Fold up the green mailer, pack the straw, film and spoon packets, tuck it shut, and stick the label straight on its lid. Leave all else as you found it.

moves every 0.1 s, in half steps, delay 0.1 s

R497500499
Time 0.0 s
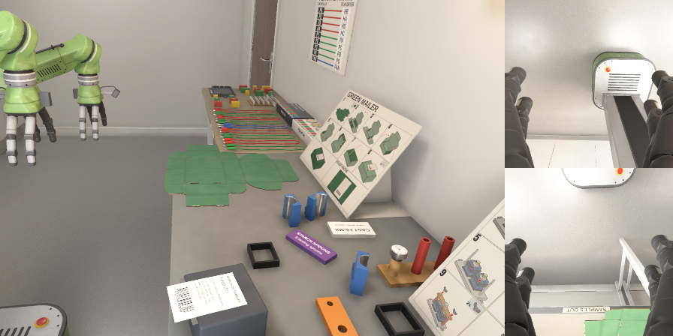C525 R377586445500600500481500598126t518426647i518574647m482574647r482426647e322547397 L377603530500600500519500402126t518574647i518426647m482426647r482574647e309559499

R499500498
R503500496499500498500 L497498499
R510502493497500495500
R518504487494500492500
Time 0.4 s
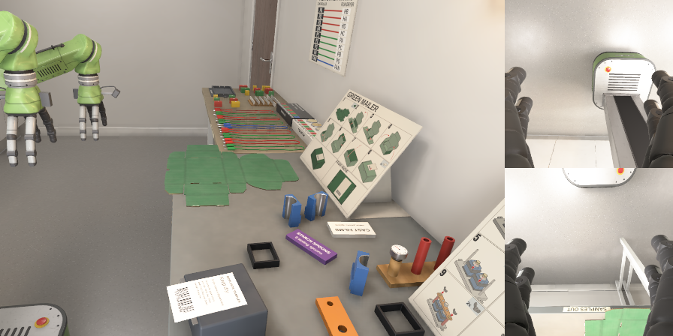C525 R378587444501600499481501598126t518426647i518574647m482574647r482426647e322547397 L377602530500600500518500402126t518574647i518426647m482426647r482574647e309559499

R526504480489498487500
R534504474488498484500e500500500
R543504470486498480500e497500499
R550502466484496477500
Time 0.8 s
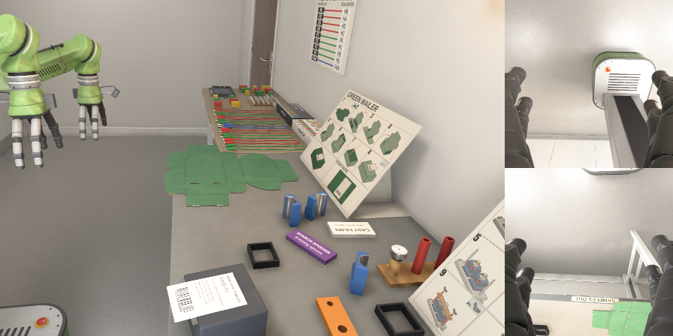C525 R385588440510599492481509598126t518426647i518574647m482574647r482426647e322548398 L377602530500600500518500402126t518574647i518426647m482426647r482574647e309559499

R557500463480496474500e500504500
R562496458479496470500e500504500
R569490455477494467500e497504499
R574484455473492464500e497506499
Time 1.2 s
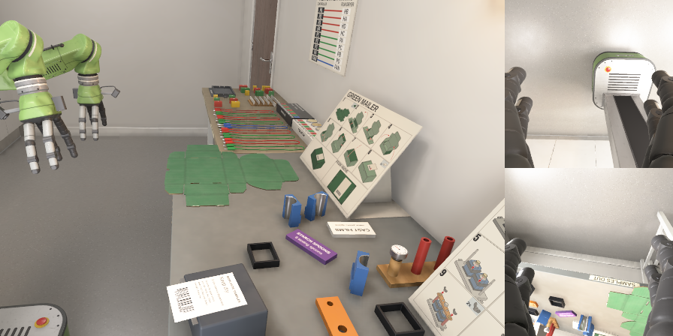C525 R399587431531593478481528594126t518426647i518574647m482574647r482426647e322548398 L377602530500600500518500402126t518574647i518426647m482426647r482574647e309559499

R579476456472490461500e500504500
R582468459471488459500e500504500
R585458465470484457500e500506500
R585450469467482456500e500508500
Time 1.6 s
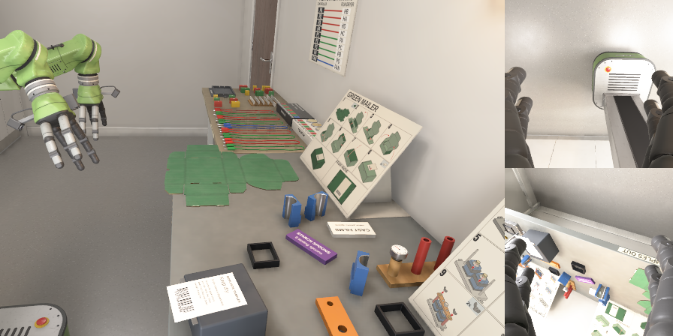C525 R417580422556575465485551585126t518426647i518574647m482574647r482426647e322549398 L377602530500600500518500402126t518574647i518426647m482426647r482574647e309559499

R583442479466478454500e497506499
R581436491463474453500e497506499
R576430505463470453500e497506499
R570428519463468453500e497508499
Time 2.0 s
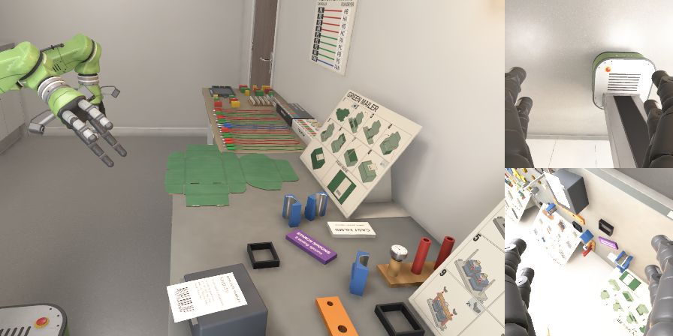C525 R435567420581544462491573567126t518426647i518574647m482574647r482426647e323550399 L377602530500600500518500402126t518574647i518426647m482426647r482574647e309559499

R562428534462464454500e497510499
R553432549457458459500e497510499
R543440564453454463500e497512499 Le500498500
R536450576447450466500e498510501
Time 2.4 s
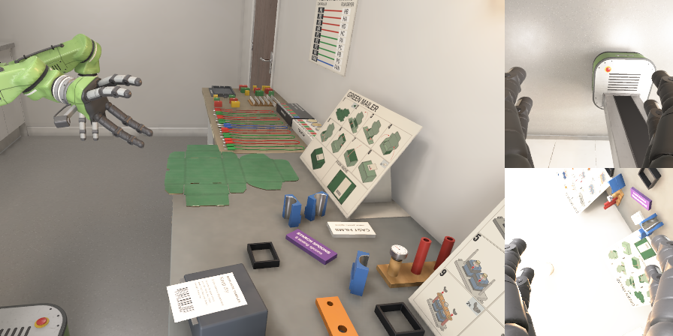C525 R447553430597510480499591542126t518426647i518574647m482574647r482426647e323552399 L377602530500600500518500402126t518574647i518426647m482426647r482574647e309559499

R527464585440450469500
R516482590430450472500
R507500590420450475500
R502522586409452478500
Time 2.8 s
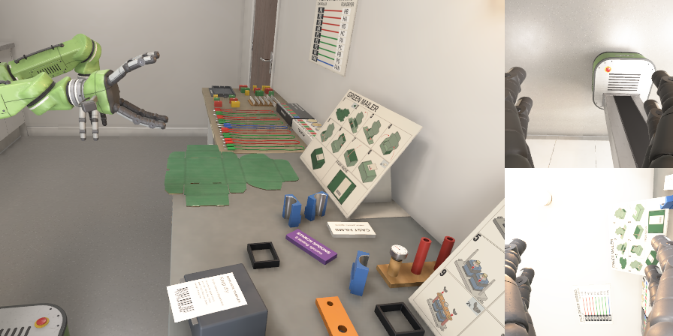C525 R452548449598489514511599497126t518426647i518574647m482574647r482426647e324554400 L377602530500600500518500402126t518574647i518426647m482426647r482574647e309559499

R498538581399454476500
R491548576395454472500
R485554570391452469500e515512508
R482556563391452465500e520506508
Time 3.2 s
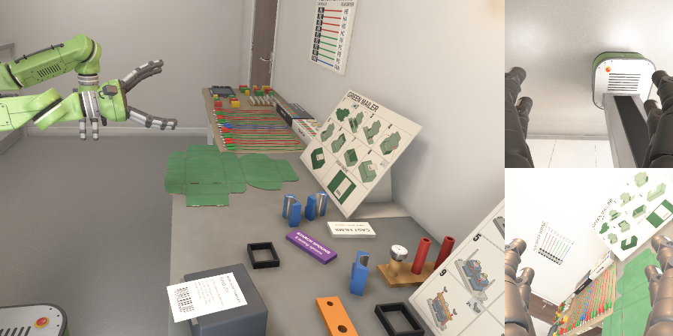C525 R450557466586496550539570440126t518426647i518574647m482574647r482426647e326557402 L377602530500600500518500402126t518574647i518426647m482426647r482574647e309559499

R478548555395450460500e525504510 Le500498500
R474544546400448456500e527504509 Le500496500
R497498499500500500500
hold
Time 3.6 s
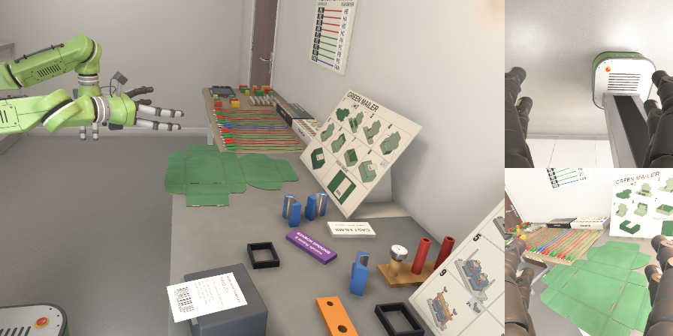C525 R446565475570512570569516429126t518426647i518574647m482574647r482426647e330557403 L377603530500600500518500402126t518574647i518426647m482426647r482574647e309558499

hold
hold
hold
hold
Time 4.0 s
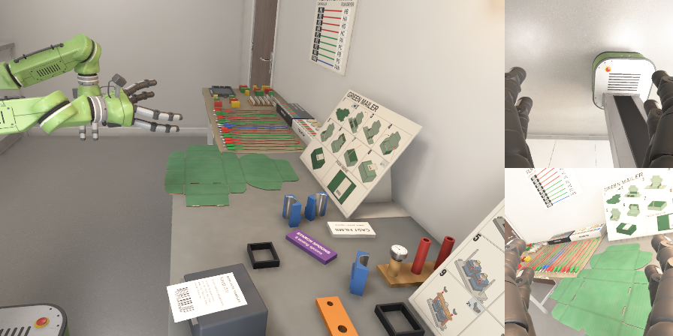C525 R448563472577505564558538428126t518426647i518574647m482574647r482426647e329557403 L377602530500600500518500402126t518574647i518426647m482426647r482574647e309558499

hold
L502498499500506500500
L505496497501514497500
L510494497501524497500
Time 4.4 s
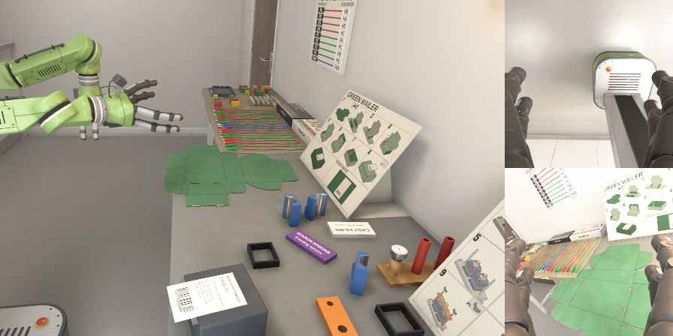C525 R448563472577505564558538428126t518426647i518574647m482574647r482426647e329557403 L377602530500600500516500401126t518574647i518426647m482426647r482574647e309558499

L514492497501532497500
L519490497501542497500
L524488495500550496500
L528486493502558495500e516498505
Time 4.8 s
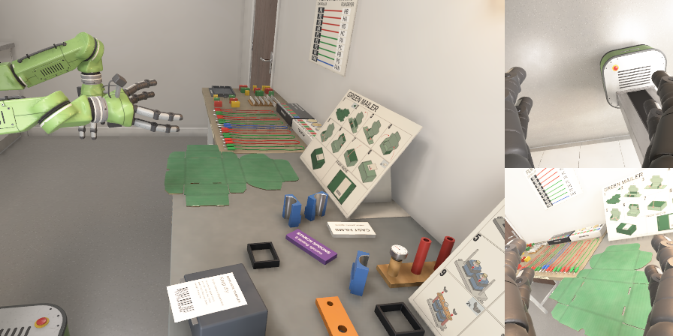C525 R448563472577505564558538428126t518426647i518574647m482574647r482426647e329557403 L381601530502600501491501400126t518574647i518426647m482426647r482574647e311559500

L532484493504566494500e519496506
L534480492504574494500e521496507
L538480490504578494500e523496506
L539476489505582491500e523496506
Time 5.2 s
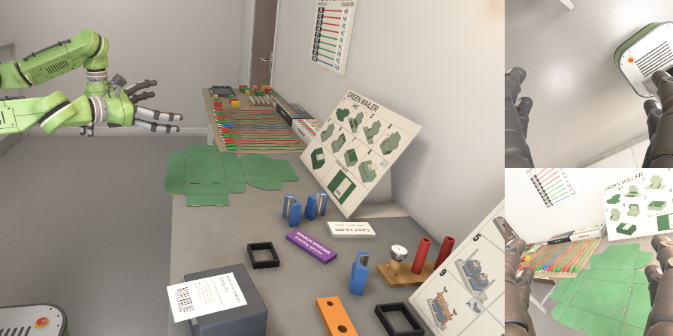C525 R448563472577505564558538428126t518426647i518574647m482574647r482426647e329557403 L389597528507600500440504420126t518574647i518426647m482426647r482574647e316558502

L541476489507588492500e525496505
L542474486509592491500e528494506
L543472483509592491500e528494506
L543472483511592490500e527494505
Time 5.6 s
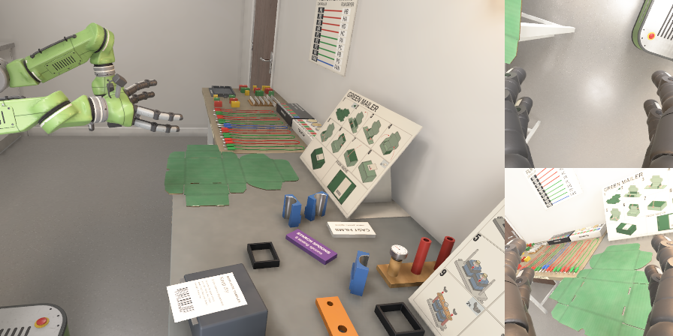C525 R448563472577505564558538428126t518426647i518574647m482574647r482426647e329557403 L398592526513599500405512472126t518574647i518426647m482426647r482574647e322557503

L542472481513594489500e529492504
L540470482513592491500e529490504
L539470480513590491500e529490504
L537470480513586491500e528492502
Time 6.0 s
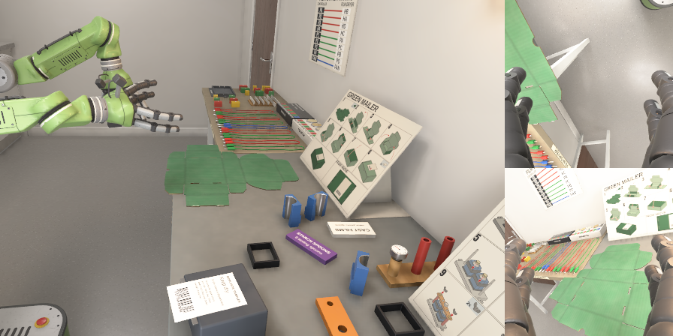C525 R448563472577505564558538428126t518426647i518574647m482574647r482426647e329557403 L408586522518598499409517537126t518574647i518426647m482426647r482574647e328555504

L534472479515582490500e527492500
L530472480515576490500e524492499
L529474481513568491500e522492500
L525476483512562492500e521492498
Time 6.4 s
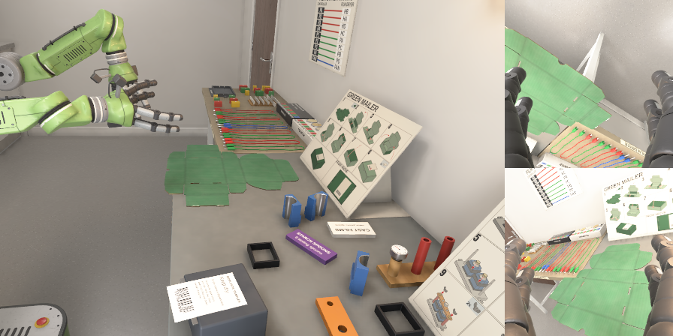C525 R448563472577505564558538428126t518426647i518574647m482574647r482426647e329557403 L415581518523597498443515581126t518574647i518426647m482426647r482574647e333554504

L522478485512556492500e517492498
L518480487510546493500e514494497
L513484489509538496500e513494498
L509488491507528496500e510496497
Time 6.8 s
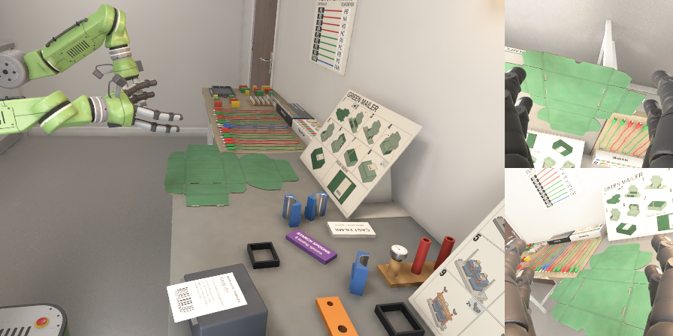C525 R448563472577505564558538428126t518426647i518574647m482574647r482426647e329557403 L419577516526597496474510596126t518574647i518426647m482426647r482574647e336552504

L505492493505520497500e506498499
L503496496e504500498
Le502500499
hold
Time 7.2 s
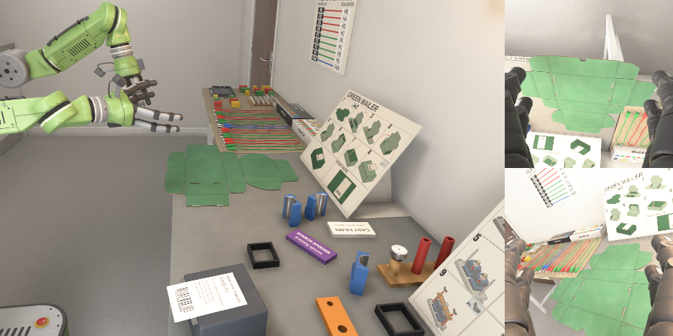C525 R448563472577505564558538428126t518426647i518574647m482574647r482426647e329557403 L420576515527596496483508598126t518574647i518426647m482426647r482574647e337552504

hold
L497498499
hold
R497506499e503512501 L497506499e498506501
R497522499e503526501 L497522499e498522501
R497538499e503540501 L497538499e498538501
R499546498e503546501 L497546499e500546500
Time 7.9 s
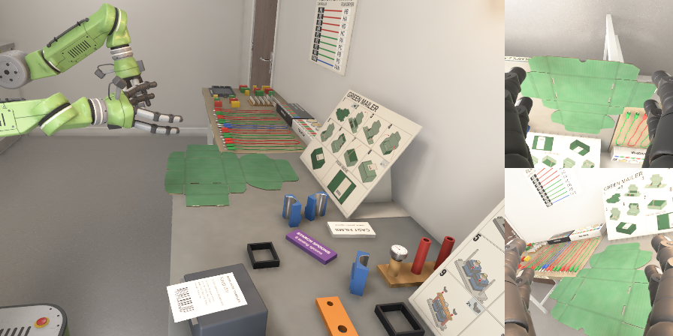C525 R448566472577505564558538428126t518426647i518574647m482574647r482426647e329561403 L420579515527596496483508598126t518574647i518426647m482426647r482574647e336556504

R500544500e503546501 L500544500e500546500
R497532499e500536500 L500532500e503536501
R497514499
R497502499
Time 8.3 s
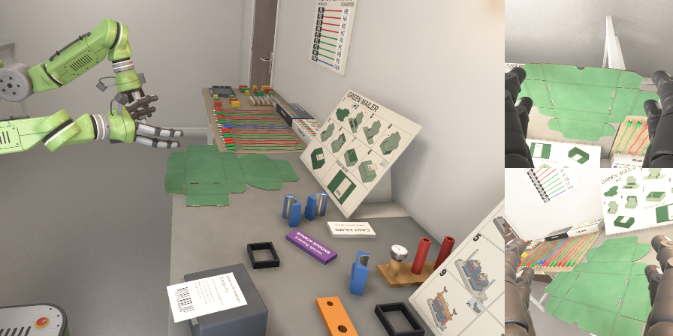C525 R448574472577505564558538428126t518426647i518574647m482574647r482426647e329568403 L421588515527596496483508598126t518574647i518426647m482426647r482574647e337563504

hold
hold
L497500499
hold
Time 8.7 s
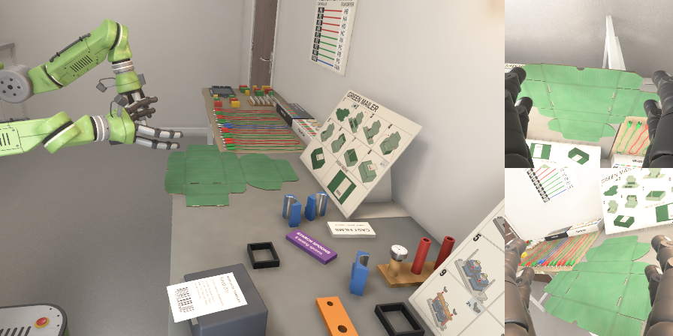C525 R448574472577505564558538428126t518426647i518574647m482574647r482426647e329568403 L420587515527596496483508598126t518574647i518426647m482426647r482574647e336563504

B505506500
B514516500
B524528501
B532538501
B538545501
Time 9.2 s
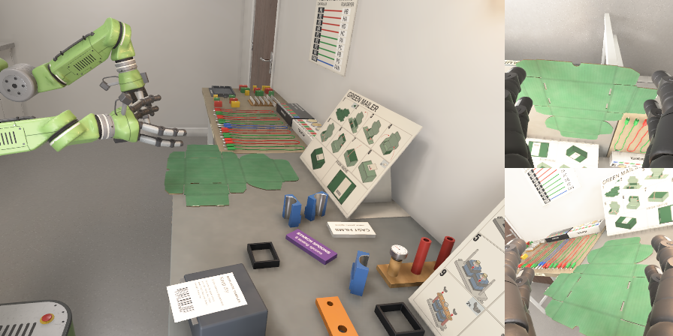C525 R452573480577504564558539428126t518426647i518574647m482574647r482426647e335568414 L424586522527596497483508598126t518574647i518426647m482426647r482574647e343563516

B541548501
B540546501
B536542501
B529534500
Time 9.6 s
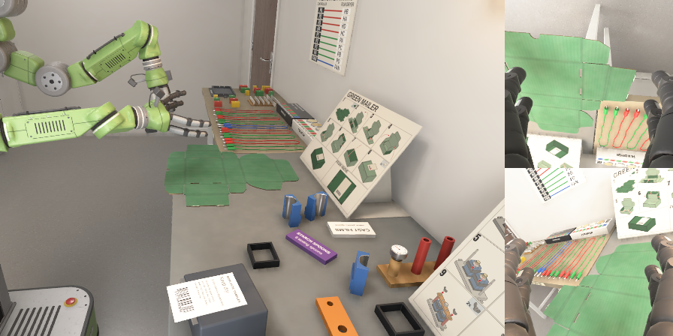C525 R466575505576506564558538428126t518426647i518574647m482574647r482426647e348568436 L438588547526596496483509598126t518574647i518426647m482426647r482574647e355563537

B520524500
B511512500
hold
hold
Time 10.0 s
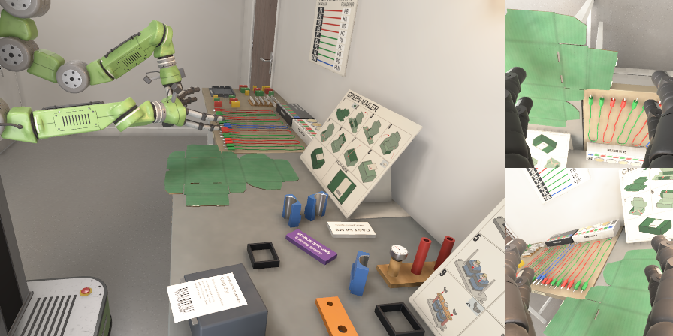C525 R471574514576505564558538428126t518426647i518574647m482574647r482426647e351568443 L443588556526596496483509598126t518574647i518426647m482426647r482574647e359563544

hold
hold
hold
hold
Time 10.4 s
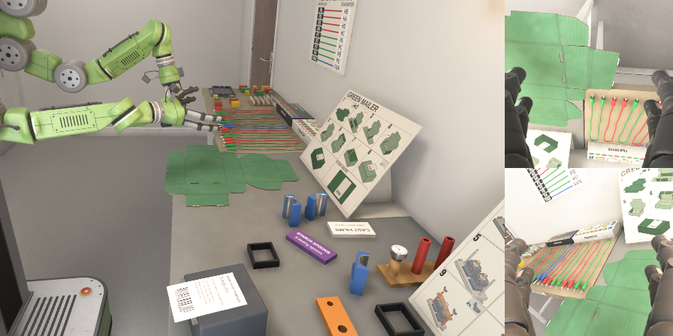C525 R471574512576505564558538428126t518426647i518574647m482574647r482426647e352568443 L443587555527596497483508598126t518574647i518426647m482426647r482574647e359563544

hold
hold
hold
hold
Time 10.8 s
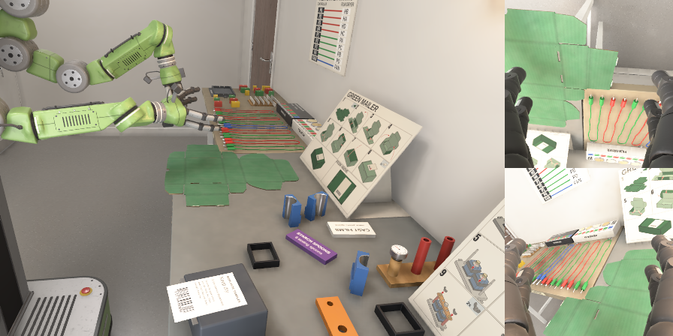C525 R471574513576505564558538428126t518426647i518574647m482574647r482426647e352568443 L443588556527596496483508598126t518574647i518426647m482426647r482574647e359563544

B501500499
B507501497
B514501495
B515501494
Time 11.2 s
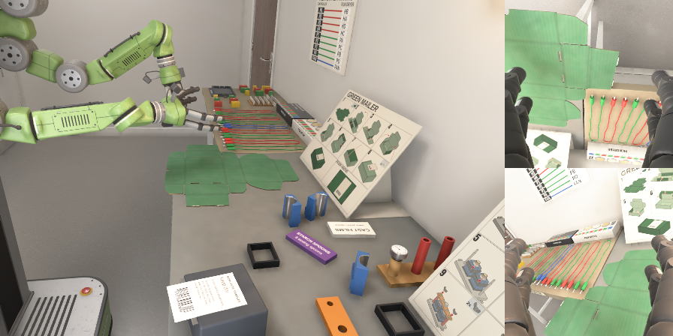C525 R471574513577505564558538428126t518426647i518574647m482574647r482426647e353568443 L444587555527596496483508598126t518574647i518426647m482426647r482574647e360563545

hold
hold
hold
hold
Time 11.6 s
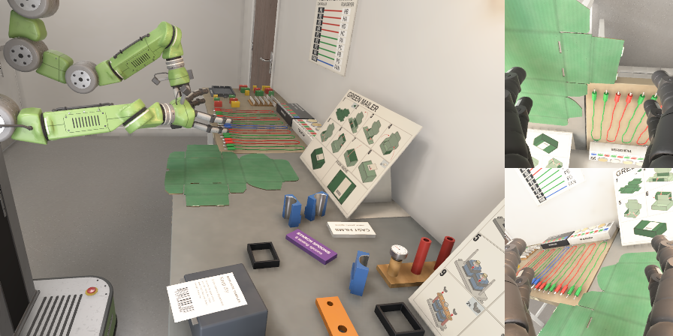C525 R477575513577506563557539427126t518426647i518574647m482574647r482426647e356568444 L450588555526596496484508598126t518574647i518426647m482426647r482574647e364563545

hold
hold
hold
hold
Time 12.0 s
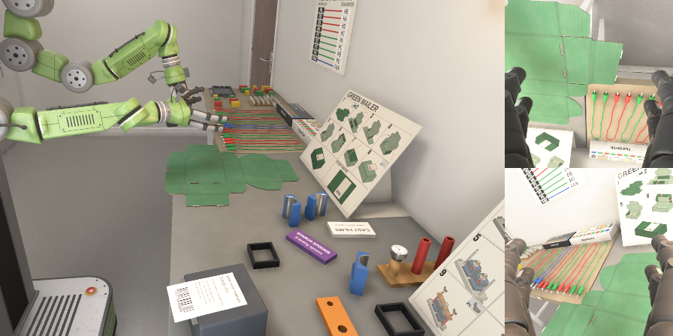C525 R475574512577505563557538427126t518426647i518574647m482574647r482426647e356568444 L448587555527596496484508598126t518574647i518426647m482426647r482574647e365563545

hold
hold
R495500494486496494500t500501500i500499500m500499500r500501500 Lt500499500i500501500m500501500r500499500
R497504490472490489500t500507500i500493500m500494500r500506500 Lt500493500i500507500m500507500r500493500
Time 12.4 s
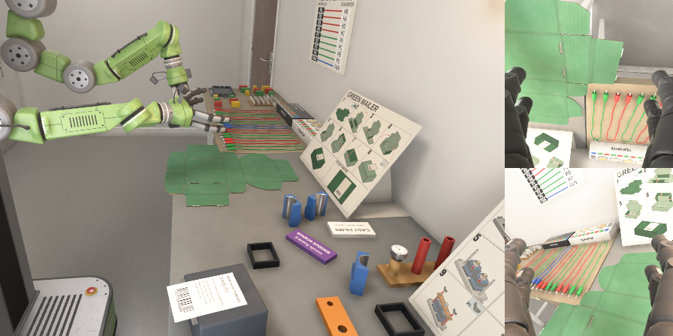C525 R476574512577505563557538427126t518426647i518574647m482574647r482426647e356568444 L448587555527596496484508598126t518574647i518426647m482426647r482574647e364563545

R501506488465488488500t500512500i500488500m500488500r500512500 Lt500488500i500512500m500512500r500488500
R501506488465488488500t500511500i500489500m500489500r500511500 Lt500489500i500511500m500511500r500489500
R500506487465488488500t500508500i500489500m500490500r500511500 Lt500491500i500511500m500511500r500489500
R498504487465488488500t500506500i500489500m500489500r500511500 Lt500494500i500511500m500511500r500489500
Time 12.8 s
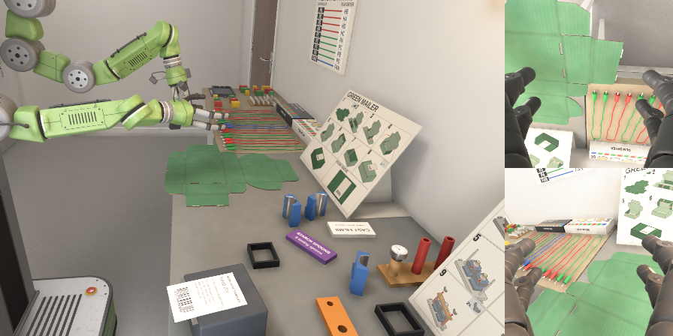C525 R476576510573514567566514426106t518439647i518561647m482561647r482439647e357567444 L449588555526596496484508598107t518561647i518439647m482439647r482561647e364563545

R498504487463488489500t500505500i500489500m500489500r500511500 Lt500496500i500511500m500511500r500489500
R498504487462488487500t500505500i500489500m500489500r500511500 Lt500495500i500504500m500504500r500496500
R498504487464488486500t500507500i500489500m500489500r500511500 Lt500493500i500504500m500504500r500496500
R499506489465488488500t500508500i500489500m500489500r500511500 Lt500496500i500501500m500501500r500499500
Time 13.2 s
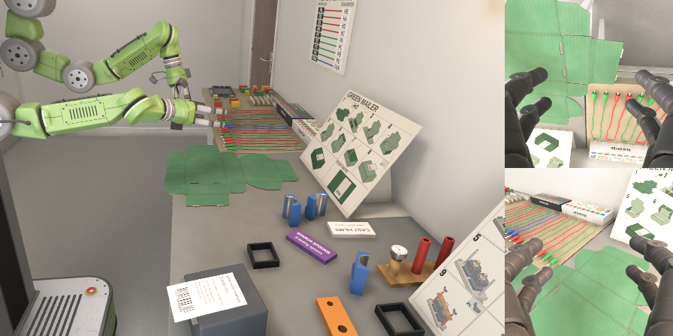C525 R476577508569525568572489431086t518446647i518547647m482548647r482452647e359566444 L448587555527596496484508598089t518554647i518449647m482449647r482551647e364563545

R499506489465488488500t500509500i500496500m500496500r500504500 Lt500496501i500513500m500513500r500487500
R499504489465488488500t500509500i500496500m500495500r500505500 Lt500501500i500501500m500501500r500499500
R498504487465488488500t500509500 Lt500499500i500502500m500502500r500498500
R499504489465488488500t500500499i500493499m500493499r500507499 Lt500498499i500496500m500496500r500504500
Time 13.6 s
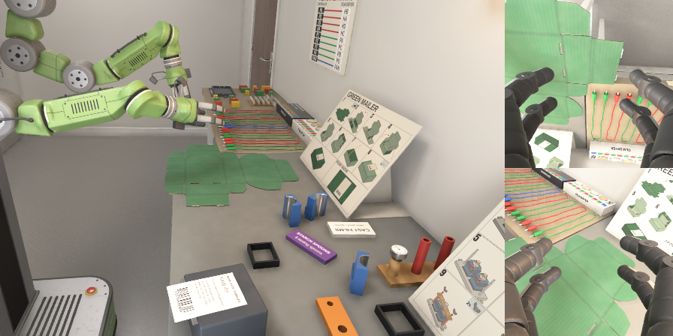C525 R476579505566536567576467443067t518457647i518540647m482540647r482460647e361565445 L449588555526596496484508598080t518551647i518455647m482455647r482545647e364563545

R499506489465488488500t500510498i500480496m500481496r500519496
R499506489465486488500t500503500i500497500m500497500r500503500
R501506488464486486500i500506501m500506501r500494501
R501506488466486486500
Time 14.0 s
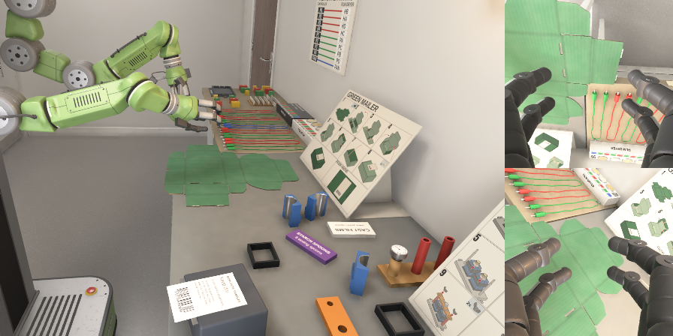C525 R476581503563546563576448461050t518464646i518530646m482530646r482470646e363564445 L448587555527596496484508598080t518548647i518452647m482452647r482548647e364563545

R501506488467486487500t500499500
R502506486467486487500
R503506487467484487500
R503510487467482487500
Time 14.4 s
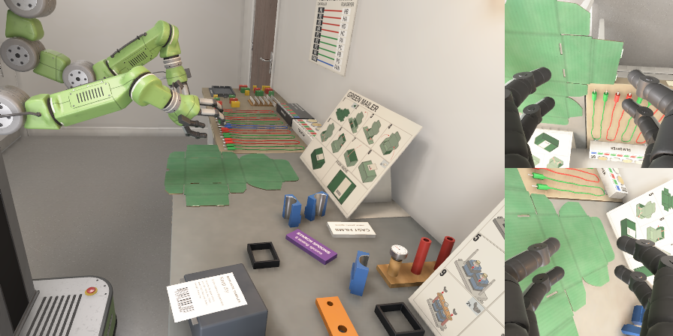C525 R477583500562554557573434483059t518462647i518538647m482538647r482463647e365564446 L448587555527596496484508598080t518548647i518452647m482452647r482548647e364563545

R505510487467482487500
R506510486469482486500
R506510486469480486500
R505510484470478488500
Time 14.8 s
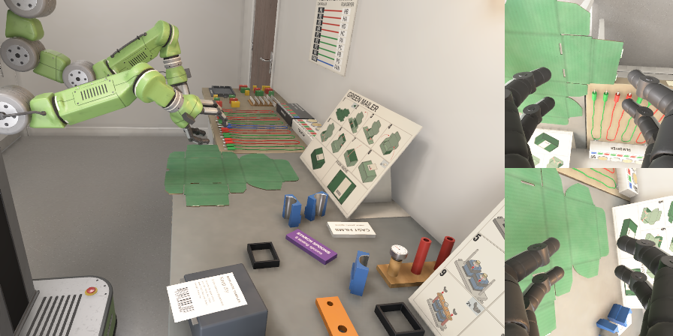C525 R478585498560560552567426508060t518462647i518538647m482538647r482462647e368564446 L448587555527596496484508598080t518548647i518452647m482452647r482548647e364563545

R507512483471478487500
R510512484471476487500
R512512483472476489500
R513510482472474489500 L503502501
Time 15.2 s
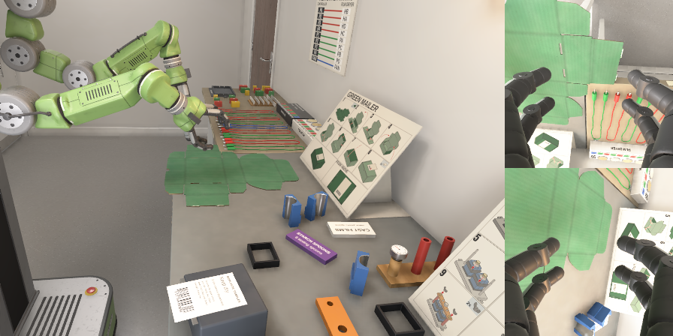C525 R480588495558565549558424531060t518462647i518538647m482538647r482462647e370564447 L448587555527596496484508598080t518548647i518452647m482452647r482548647e364563545

R512514483472474489500 L527516500498502492500
R513514485472474489500 L551532499498504483500
R513514485472476489500 L564542499498504479500
R514512484474476488500 L567544500497504477500
